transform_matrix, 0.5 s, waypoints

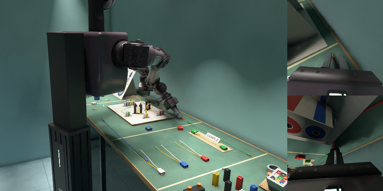R 575 -135 21, 16 -64 -75, 97 23 2, 7. L 774 303 50, 58 40 -71, 57 -82 0, 24. Base. Camera -669 -911 526, 73 63 -25, 66 -75 2
right matrix: -0.161 0.973 0.163 0.575 0.734 0.229 -0.640 -0.135 -0.660 0.017 -0.751 0.021; gripper: 0.007
left matrix: 0.583 0.569 0.580 0.774 0.401 -0.822 0.404 0.303 0.706 -0.003 -0.708 0.050; gripper: 0.024
base: 0.000 0.000 0.000

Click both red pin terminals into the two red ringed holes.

right matrix: -0.077 0.991 0.107 0.581 0.910 0.114 -0.399 -0.124 -0.407 0.066 -0.911 0.040; gripper: 0.000
left matrix: 0.582 0.570 0.581 0.773 0.401 -0.822 0.404 0.303 0.707 -0.002 -0.707 0.051
